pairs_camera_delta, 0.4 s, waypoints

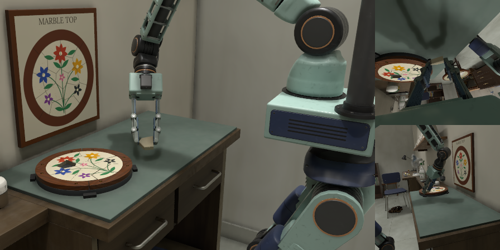R -115 31 1149, 4 94 -33, 99 0 14, 39. Base. Camera 468, 4 -95 -31

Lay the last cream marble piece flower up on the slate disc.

position x=+10 y=+0 z=-1 rotation rx=+32.3 ry=+0.0 rz=+3.7 grip=-9
